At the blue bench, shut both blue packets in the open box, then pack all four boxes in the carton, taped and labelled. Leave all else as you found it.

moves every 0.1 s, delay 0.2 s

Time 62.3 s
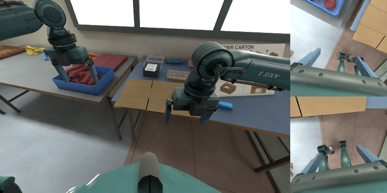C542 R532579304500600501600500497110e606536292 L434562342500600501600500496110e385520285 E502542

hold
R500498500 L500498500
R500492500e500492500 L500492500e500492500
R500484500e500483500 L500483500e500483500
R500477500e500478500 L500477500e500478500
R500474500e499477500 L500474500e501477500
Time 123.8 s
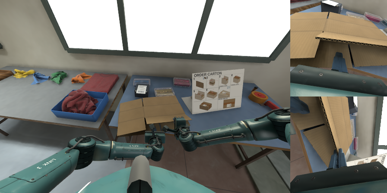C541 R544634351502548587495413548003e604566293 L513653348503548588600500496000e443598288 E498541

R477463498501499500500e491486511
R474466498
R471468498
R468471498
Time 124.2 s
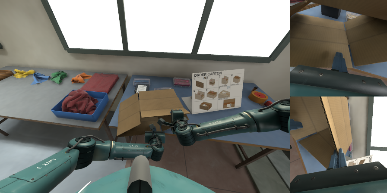C541 R536618350502546589495411546003e603559296 L513653348503548588600500496000e443598288 E498541

R466474498
R464478498
R462481498e467495517
R460485497e464496516
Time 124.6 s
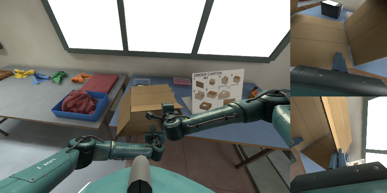C541 R522605348503546589495412546003e594557303 L513653348503548588600500496000e443598288 E498541

R459489497e463500513
R459495497e462505510
R458498497e461505508
R459502497
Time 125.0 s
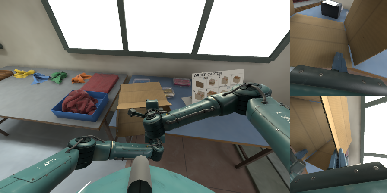C541 R504599346503546589495412546003e578556310 L513653348503548588600500496000e443598288 E498541

R462506497
R465509497
R472508498
R499503501
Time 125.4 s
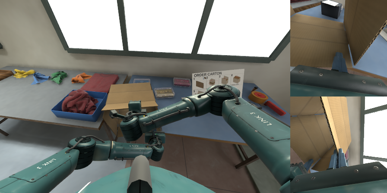C541 R489600345503546589495411546003e560560312 L513653348503548588600500496000e443598288 E498541

R528496504e530492501
R542494506e543488500
R543496506e545488497
R543500506e545489494
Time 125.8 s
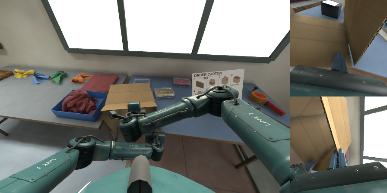C541 R490600345502545589495411545003e559560312 L513653348503548588600500496000e443598288 E498541

R543504506
R544509505
R540512505
R525508503
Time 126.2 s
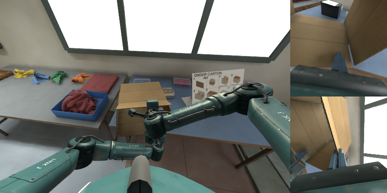C541 R509600347500546589495411546003e578556310 L513653348503548588600500496000e443598288 E498541

hold
hold
hold
L498498491
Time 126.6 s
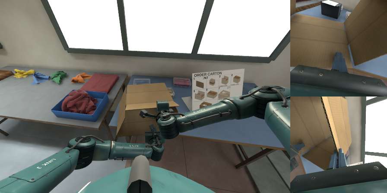C541 R517603348500546589495411546003e590556305 L513653348503548588600500496000e443598288 E498541

R501499501 L497489480
R500498500 L495483468e486500499
R500498499 L490484458e483502497
R500498499 L476482461e471501496
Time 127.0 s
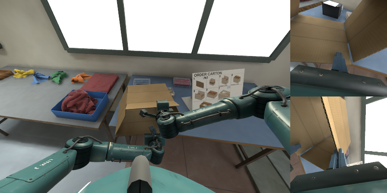C541 R517602348501546589495411546003e589556305 L513649341503550587600500496000e441598287 E498541

L461478469e459496496
R499499500 L451474478499500500500e449488498
R499499500 L450471484497502501500e446480499
R500498500 L463466491494506502500e452473502
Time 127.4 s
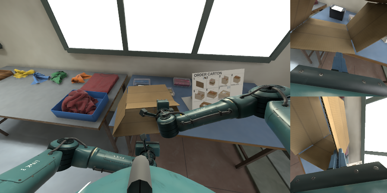C541 R517601348501546589495412546003e589555305 L503642327503550587600500496000e428598286 E498541

R500498500 L477462497491510503500e461467506
R500498499 L488463501489512504500e471465510
L495464502488513504500e478465511
R500498500 L498465502488513504500e482465510
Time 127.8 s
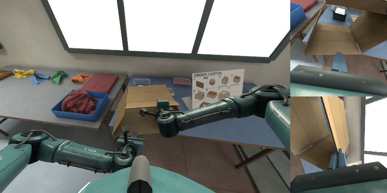C541 R517601348501546589495412546003e589555305 L486626322511560579599502484000e407587287 E498541

R500498500 L498465501488513503500e483464507
R500498500 L498465501488512503500e486465506
L497466501488512504500e488463506
R500498500 L497466500488513504500e490464504
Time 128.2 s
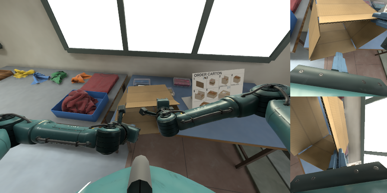C541 R517600348501546589495412546003e589554305 L485610323522574564593503465000e398571291 E498541

L497468500489512503500
R500499499 L499480500493507501500
hold
L500500500499500500500
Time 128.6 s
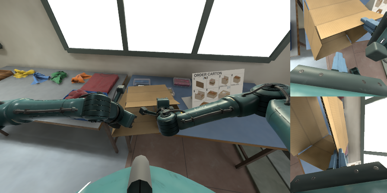C541 R517599348501547588495412547003e589554305 L483596323528584547585501448000e393556292 E498541

R500500500
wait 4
R500499499
hold
hold
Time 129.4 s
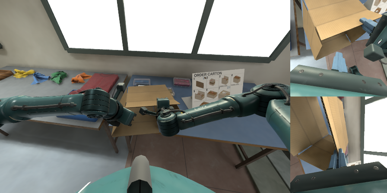C541 R517599348501547588495412547003e589554305 L483595323528585545585500448000e393555292 E498541

hold
R500488502492500498500 L492479502499496501500
R499475502485500498500 L483458505499492501500
R499470501483500498500 L480451506499490501500
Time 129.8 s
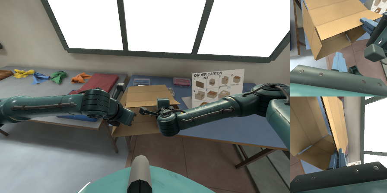C541 R518598348502548588495413548003e590554305 L483594323527585545586500448000e393554292 E498541

R500471501483500498500e502473501 L480452506498490501500
R500474502483500498500 L481452506498490501500
R499476502483500498500 L482454505499491501540
R499480501484500498500 L489473503499494500540
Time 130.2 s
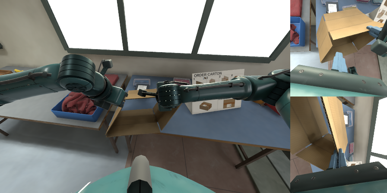C541 R517587348503567575493426567003e591543306 L476576325521586547591500460000e391544292 E498541

R500481502484500498500 L496491502500498500540
R500484503484500499500 L499500501500500500540
R499484502483500499500 L500501500500500500540
R499485502484500499500 L500500500500500500533
